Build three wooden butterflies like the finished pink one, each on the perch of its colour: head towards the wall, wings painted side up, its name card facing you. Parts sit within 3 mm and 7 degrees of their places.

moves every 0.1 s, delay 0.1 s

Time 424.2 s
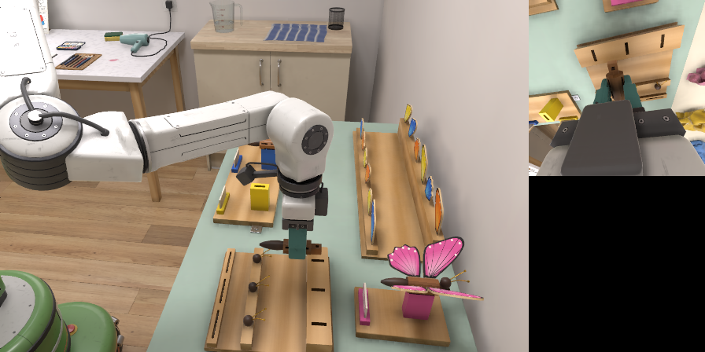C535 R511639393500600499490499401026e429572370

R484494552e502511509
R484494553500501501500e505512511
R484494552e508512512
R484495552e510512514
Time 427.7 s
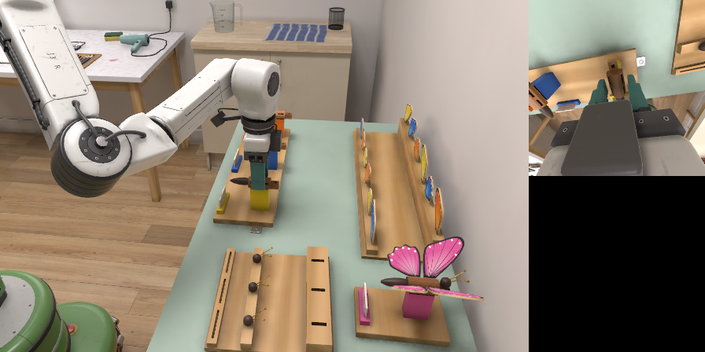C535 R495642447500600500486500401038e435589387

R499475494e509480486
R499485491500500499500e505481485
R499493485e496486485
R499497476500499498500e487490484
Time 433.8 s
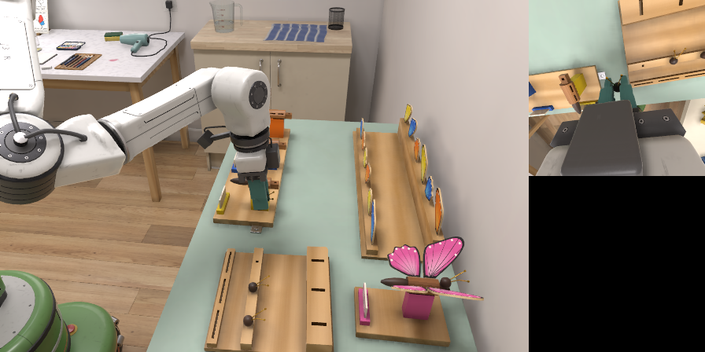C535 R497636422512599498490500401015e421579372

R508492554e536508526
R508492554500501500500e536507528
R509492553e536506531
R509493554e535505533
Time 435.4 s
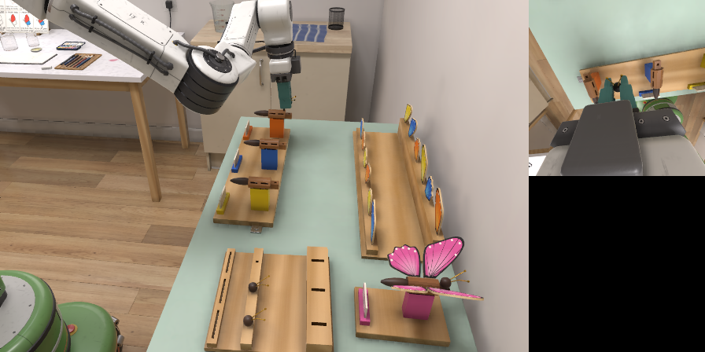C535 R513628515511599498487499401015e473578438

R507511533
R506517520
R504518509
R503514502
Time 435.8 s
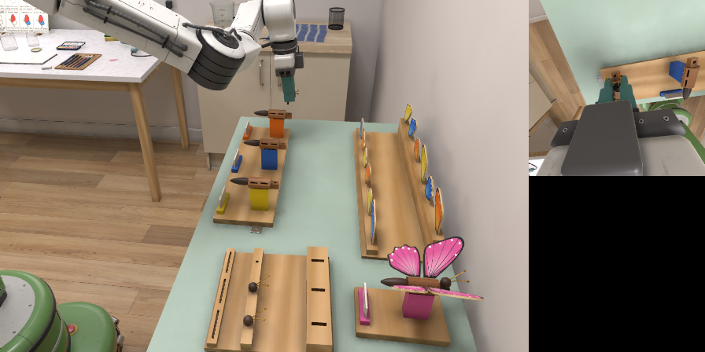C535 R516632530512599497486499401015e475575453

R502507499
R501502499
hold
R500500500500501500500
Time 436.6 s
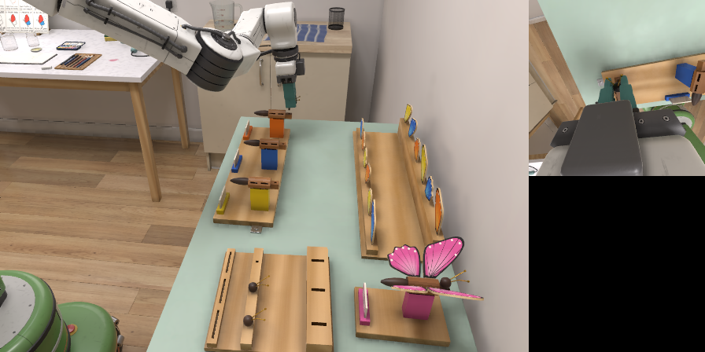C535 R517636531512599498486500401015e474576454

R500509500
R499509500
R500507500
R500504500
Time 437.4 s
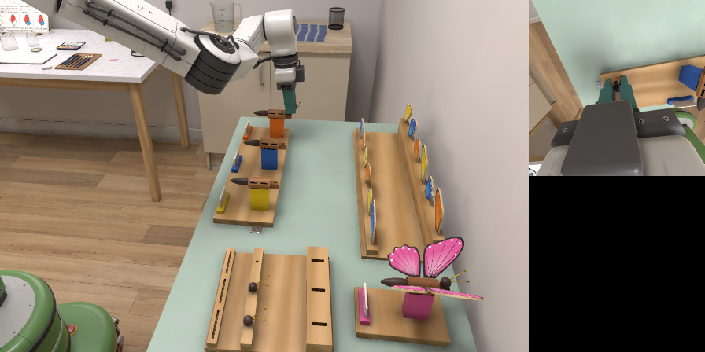C535 R517641530512599498486500401015e473578455

hold
hold
R500500499500500500513
hold
hold
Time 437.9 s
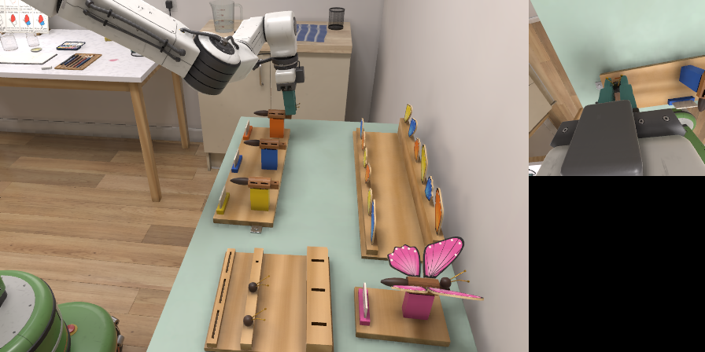C535 R517641530512599498486499401015e473578455

hold
hold
hold
R499495500
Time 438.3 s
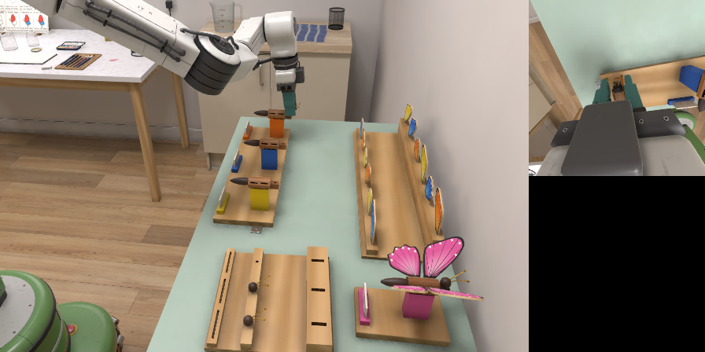C535 R517642530512599498486499401028e473578455

R498487501e505494497
R497479498
R496474492500500500503
R494477481
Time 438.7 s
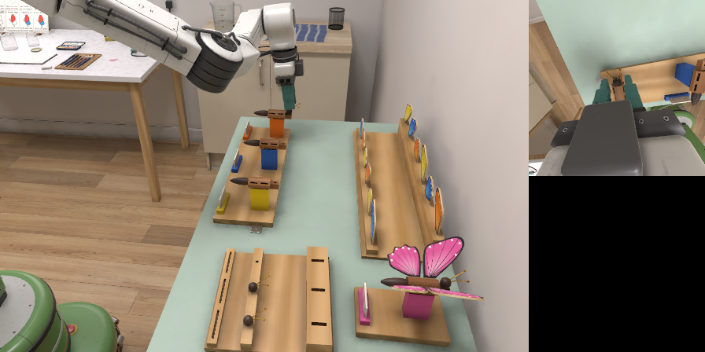C535 R516635529512599498486500401028e474577453

R493485465500499500500e498505464
R492494453e493510454
R492499447e488512451
R491501445e484513451
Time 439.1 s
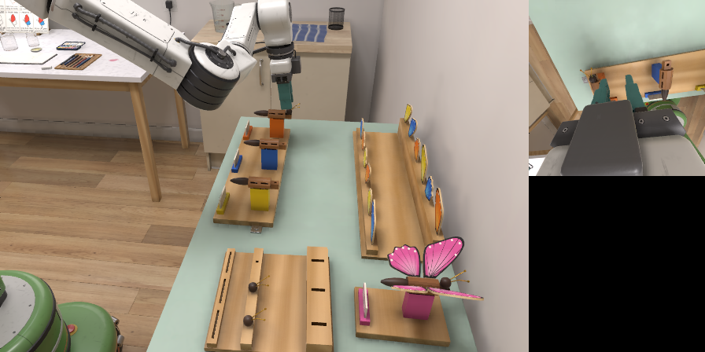C535 R513630513513599498487500401031e473579439

R491502444e481512451
R491503444500499501500e479510453
R491503444e476508454
R491503444e474506456
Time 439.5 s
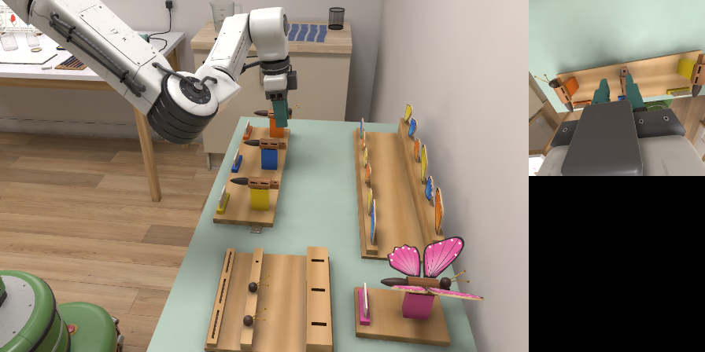C535 R509630490512599499487500401031e465584417

R492504444e472504458
R492505445499499500500e470502459
R491505445e469499461
R491505445e467497462
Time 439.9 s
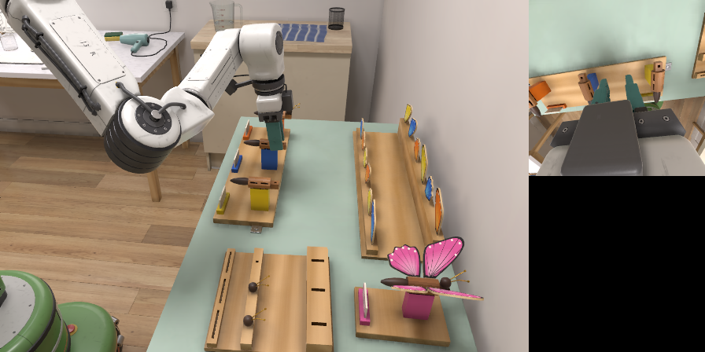C535 R505632466513599499488500401031e452586399

R492505445e466496465
R492506444e466494467
R492507445500499501500
R492507445
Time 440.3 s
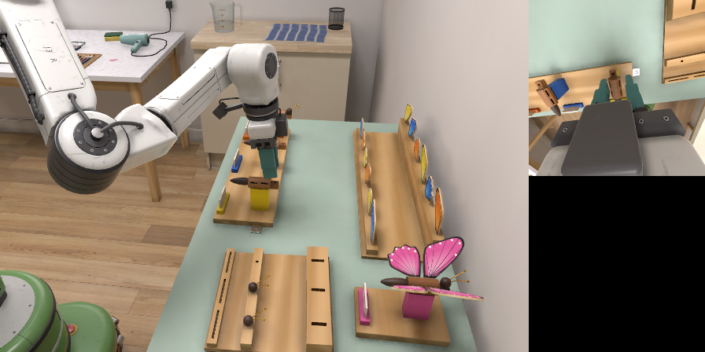C535 R501635441512599498489500401031e436584383

R492507445
R491508446e466488477
R492508445e468487479
R492509447499499500500e471488482
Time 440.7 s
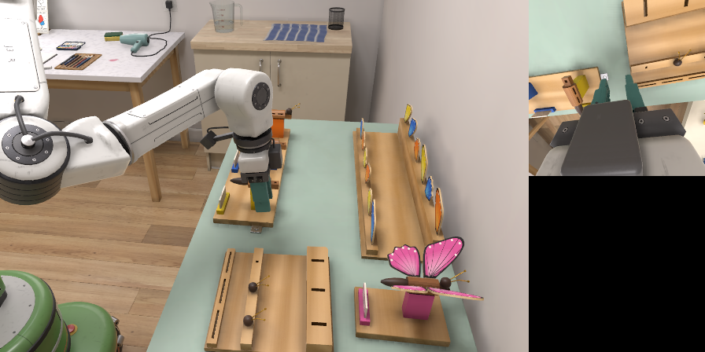C535 R497638418512599499490500401031e421580372

R493508452e474490486
R494507459e479491490
R495506468
R496505475500500500500
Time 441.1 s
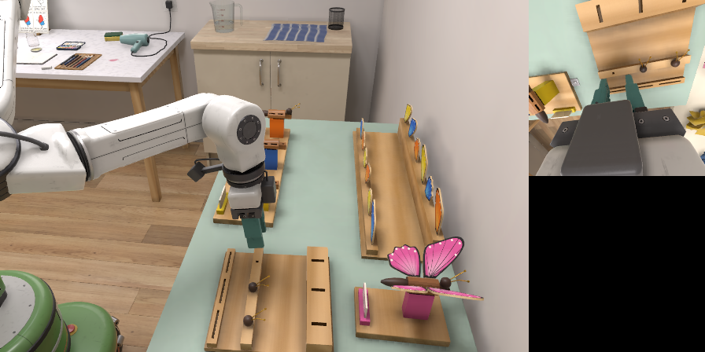C535 R494642398512599498490499400031e409576366

R497504480
R498507480
R498514478
R499517481
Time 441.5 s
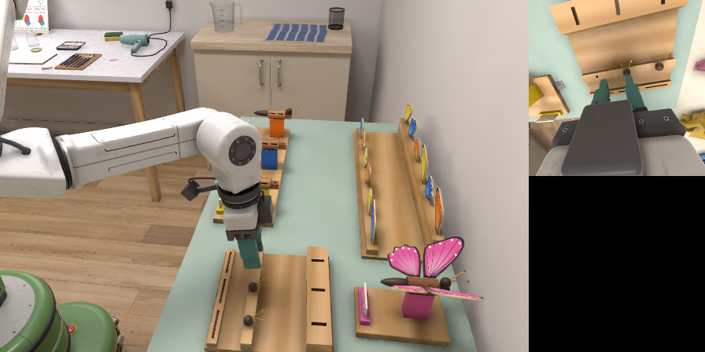C535 R493645389512599498491500400031e405575365

R500515489
R500510496
hold
hold
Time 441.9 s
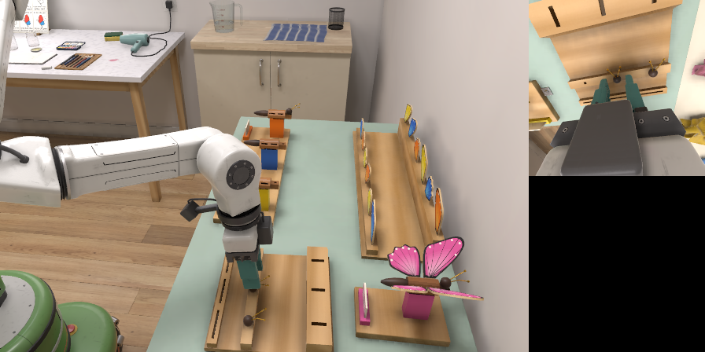C535 R493651384512599498491500400031e404576365

hold
R501504501
R501509501
R502512500
R502513500
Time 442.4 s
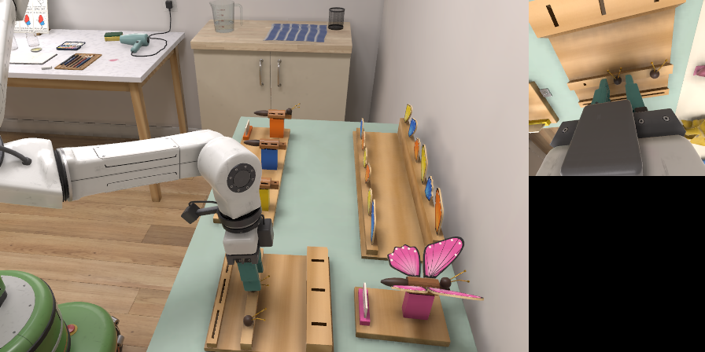C535 R493653385512599498490500400031e404577366

R501511500e503502501
R501508500
hold
hold
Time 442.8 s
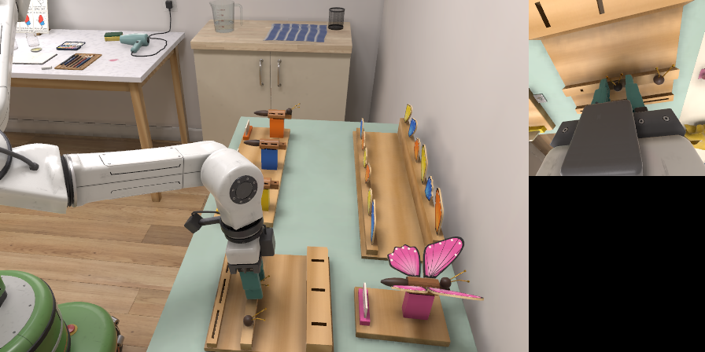C535 R494657385512599498490499400031e405578367

R500500500500500500469
hold
hold
hold
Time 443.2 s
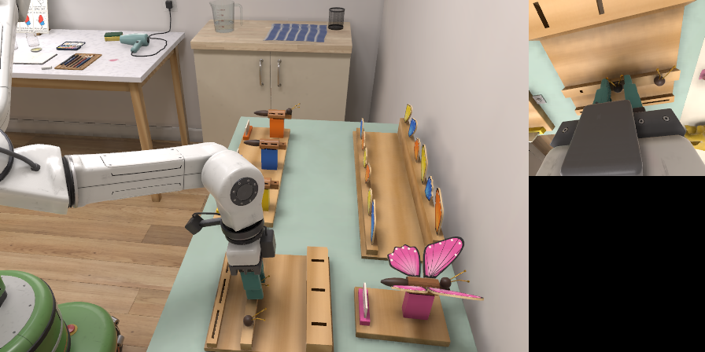C535 R494658385512599498491499400022e406578367

hold
hold
hold
R499498500
R499495500
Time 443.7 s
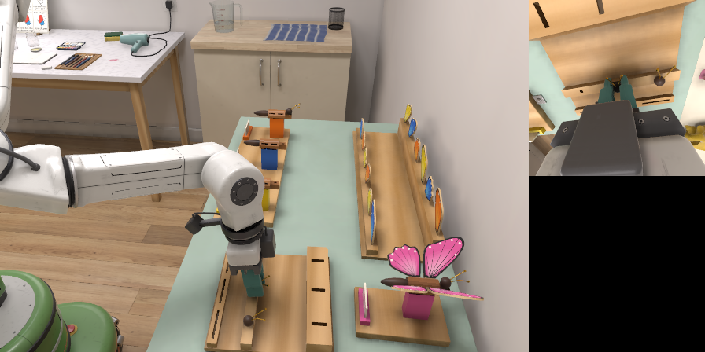C535 R494658385512599498491500400015e406579367

R500489500
R500485500
R500488500
hold
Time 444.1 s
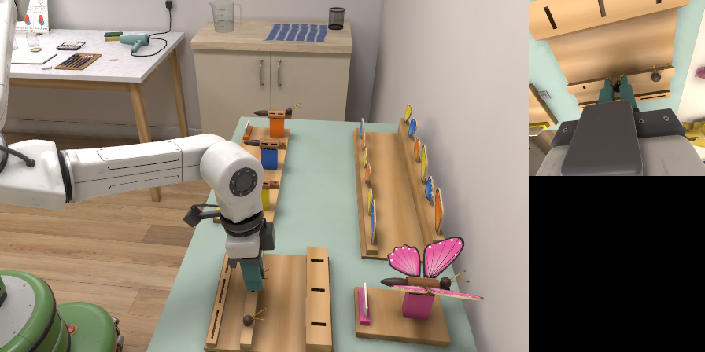C535 R494653385512599498490499400015e405577366

hold
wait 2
R499492502
R499484506
R501479517
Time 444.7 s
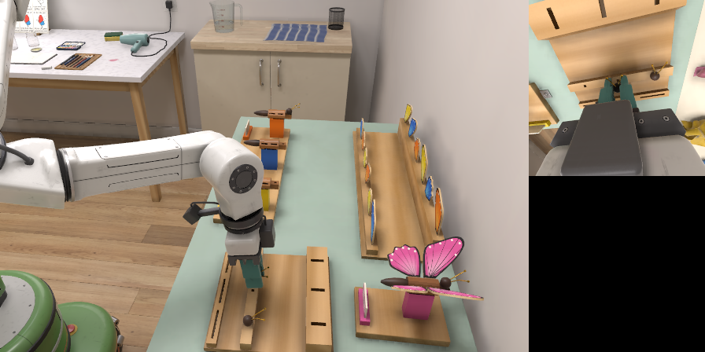C535 R494651385512599498491499400015e405576366

R503478530
R506480543e518501504
R507483550500501500500e524504508
R508485553e528508511
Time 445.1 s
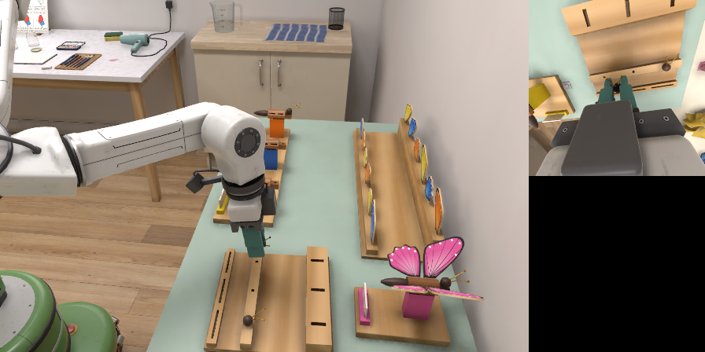C535 R495642397512599498490499400015e409576366

R508486554e530509514
R508487554501501500500e532509517
R508487554e534509520
R508489554e536509523
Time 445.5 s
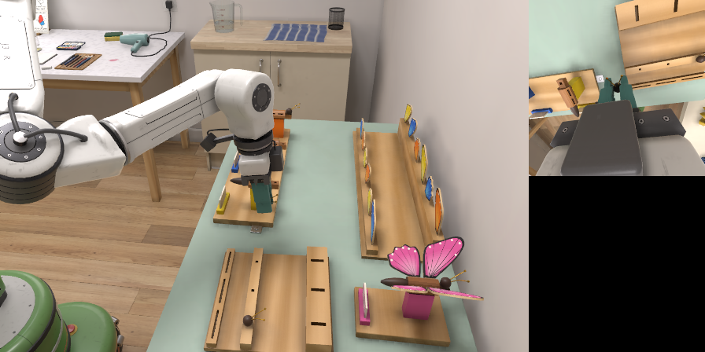C535 R499636420512599498489500401015e422579371

R509489554500500500500e537508526
R508491554500501500500e537507529
R508492554e536505531
R508492555e535504534
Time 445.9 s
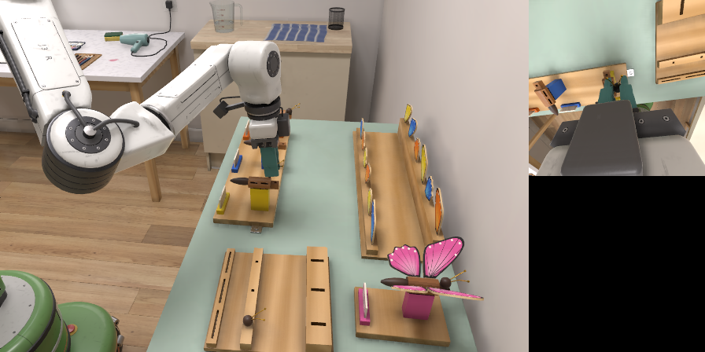C535 R503632443512599498488500401015e438583382

R508493555e534503537
R509495555500501500500e533502539
R509496554e531500540
R507497550e526499537
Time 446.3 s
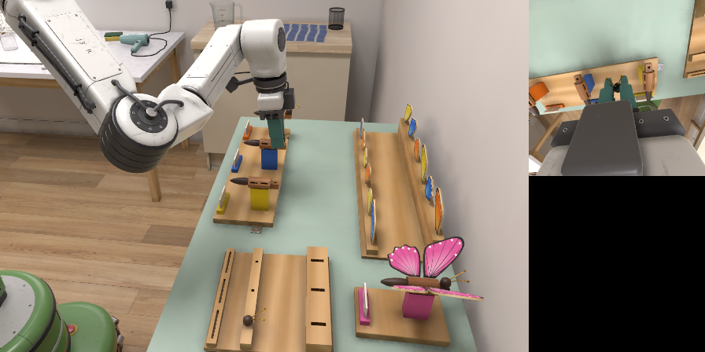C535 R507629467511599498487499401015e453584398

R506500543e521498533
R506509531e512501525
R505517520501501499500e505503517
R504518509e499505508
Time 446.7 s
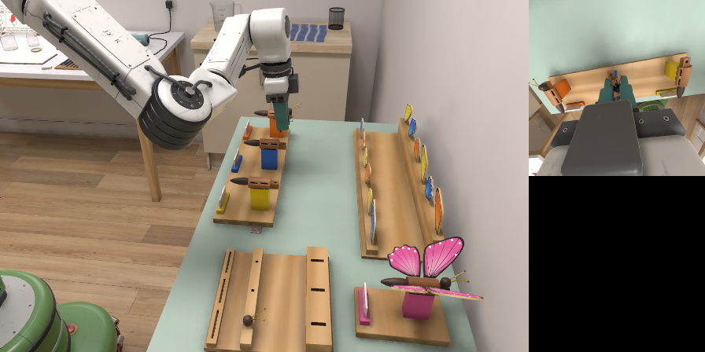C535 R510630486511599497487499401015e463583413

R502514502
R501507500
hold
hold
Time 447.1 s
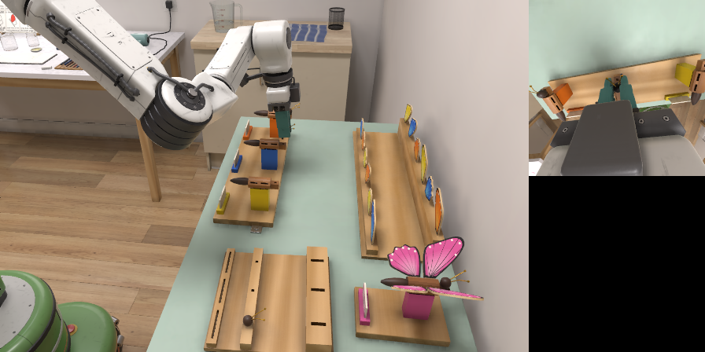C535 R511636488512599498486500401015e462585415

hold
R500505500
R500510500
R500511500
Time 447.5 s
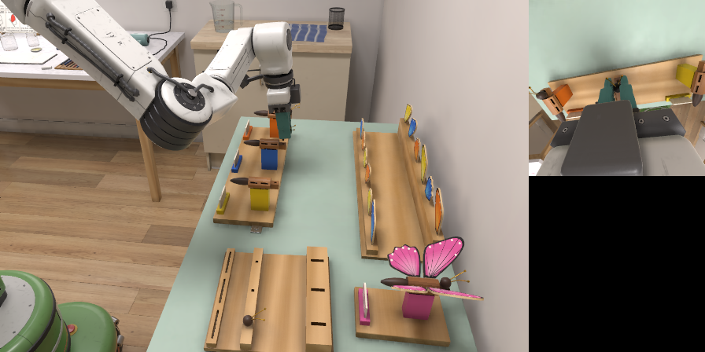C535 R511637488512599498486500401015e462585415

R500508500
R500505500
R499503500
R499502500
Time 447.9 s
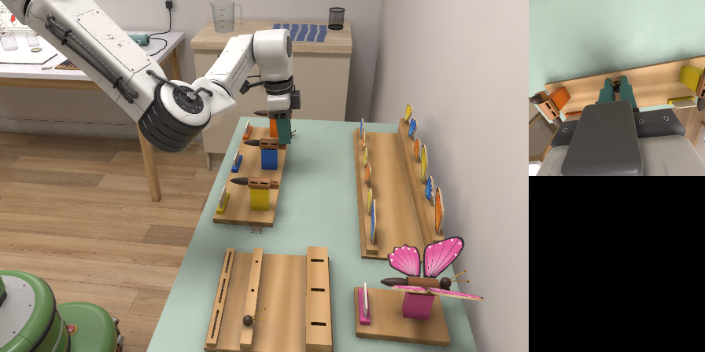C535 R511641488512599498486500401015e461587416

R500502500
hold
hold
hold
R500500499500500500513
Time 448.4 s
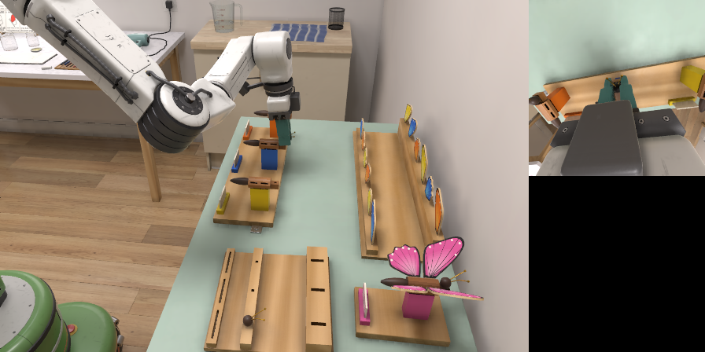C535 R511641488512599498486500401015e461587416

hold
hold
hold
hold
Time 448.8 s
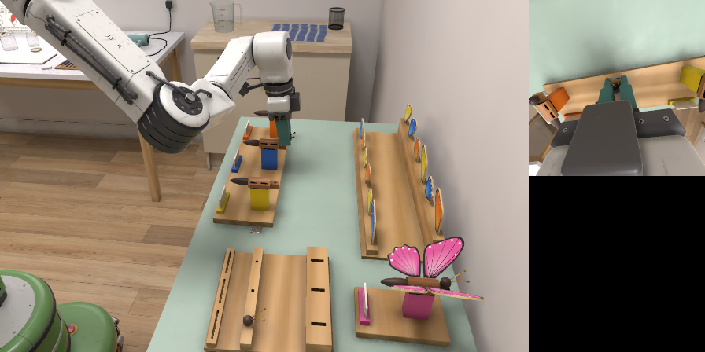C535 R511642488512599498486500401019e461587416

hold
R499495500
R498488500
R498483498
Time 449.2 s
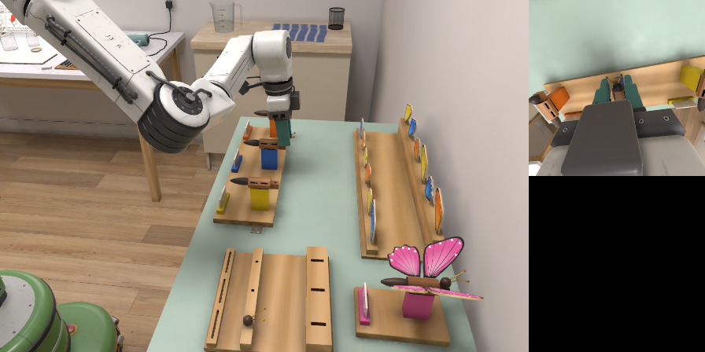C535 R511640488512599498486500401028e461587415

R497482495e504493493
R495484485
R493489470
R492495457500499501500
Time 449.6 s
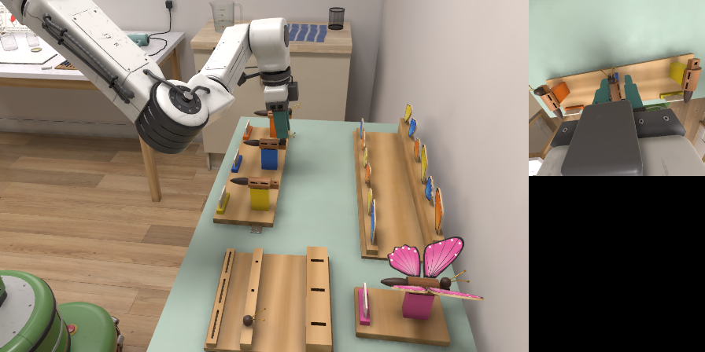C535 R509633483512599498486500401028e461585412

R492499450e475499461
R492502447e472497460
R492504446499499500500e469497462
R492505447e468497465
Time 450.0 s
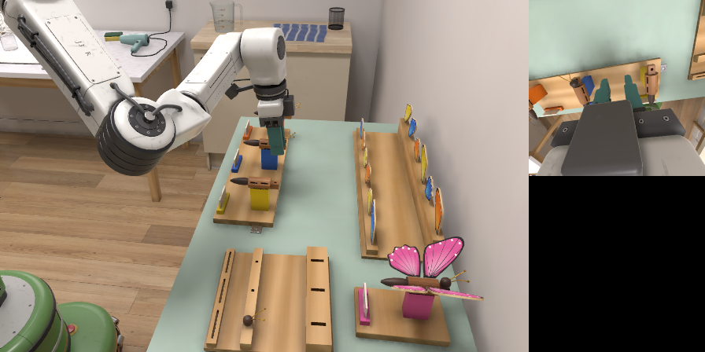C535 R506633462512599499487500401028e450585396

R492506447e467496467
R492506447e466494469
R492506447500499500500e466492471
R492506447e467490473
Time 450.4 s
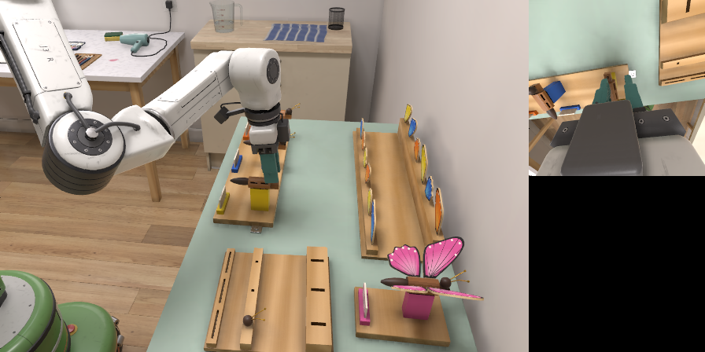C535 R502636439512599498488500401028e435583382

R492506447e468490476
R492505447e469489479
R492506447e470489481
R493506447500499500500e471488483
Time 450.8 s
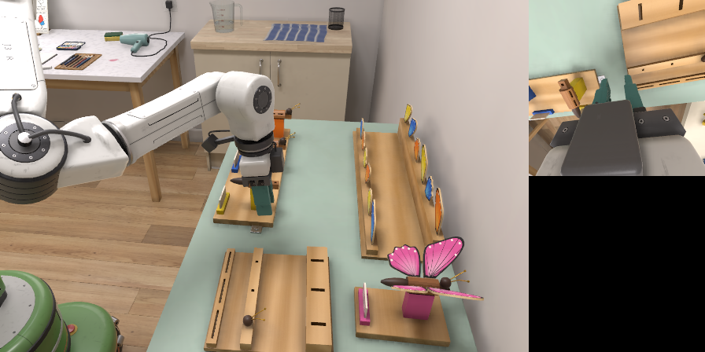C535 R498638416512599499489500401028e421579371

R492506447e473488486
R492506447e475488488
R492508447e478489489
R492509448500499500500
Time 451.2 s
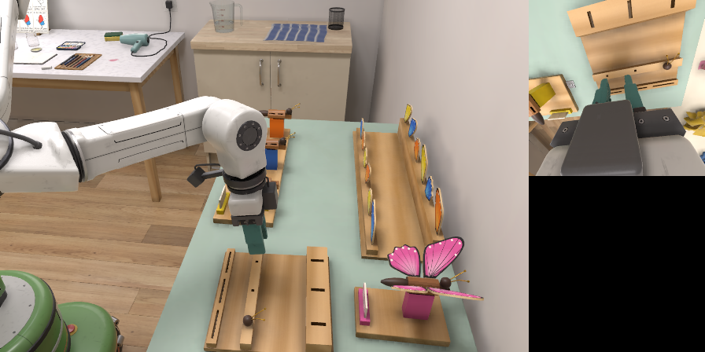C535 R495641393512599499490500401028e408574365

R493510450
R495511456
R496512465
R497512475499500500500
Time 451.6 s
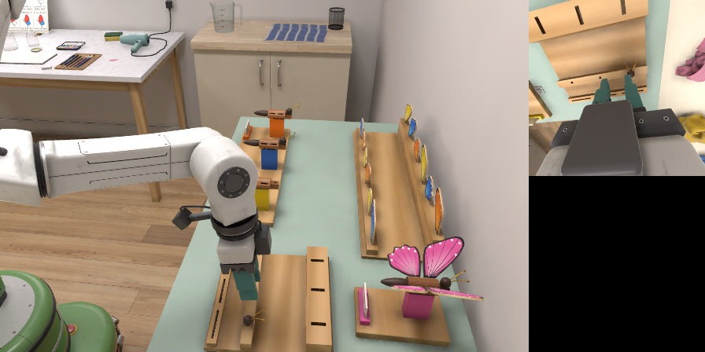C535 R492646372512599499491500400028e401571362

R499511486
R500508494
R500504498
hold
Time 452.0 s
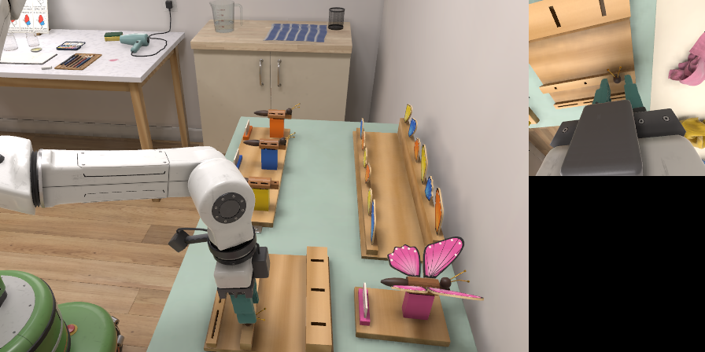C535 R491650366512599499491500400028e401572362

hold
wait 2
R501507501
R502514501e505504503
R502516501
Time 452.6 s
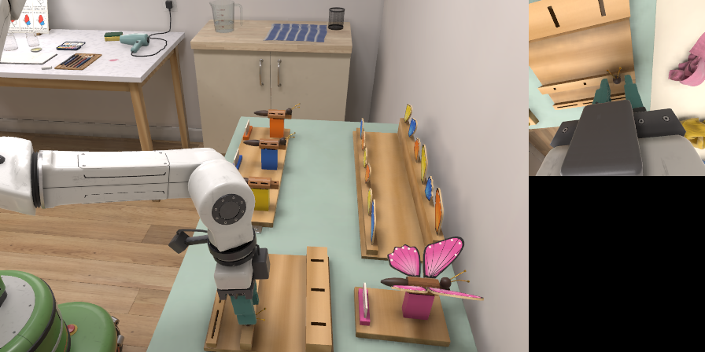C535 R491652367512599498491500400028e401572363

R501513500
R500508500
hold
hold
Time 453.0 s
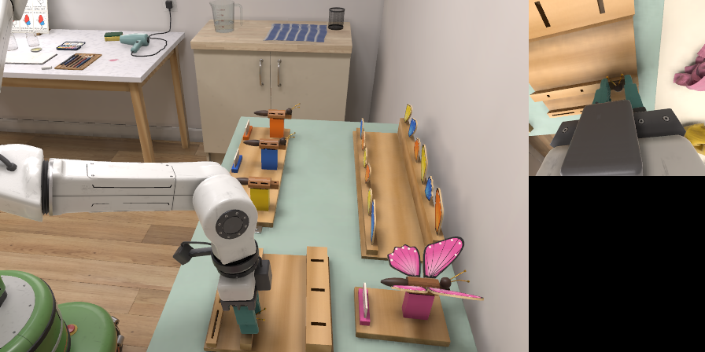C535 R492657367512599498491500400028e403574364

R500499500500500500472
hold
hold
R500500500
hold
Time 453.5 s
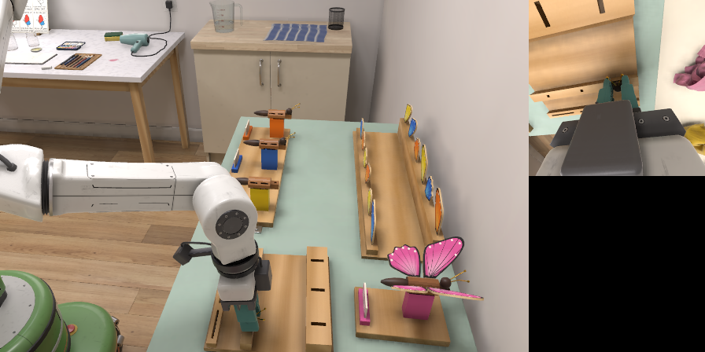C535 R492657367512599498491500400017e403574364

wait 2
R500499500
R500496500
R500489500
R500484500
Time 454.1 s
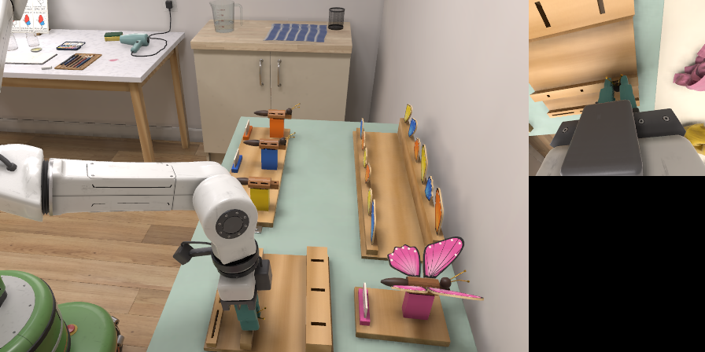C535 R492657367512599498491500400015e403574364

R500488500
hold
hold
hold
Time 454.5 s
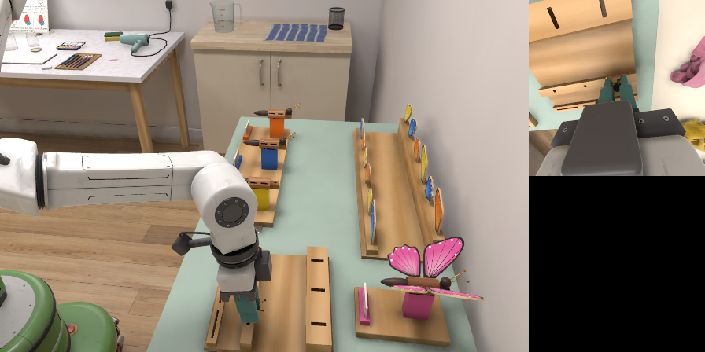C535 R492652367512599498491500400015e402572363

R500494504
R500487510
R501482521
R504481534501501500500e506497499
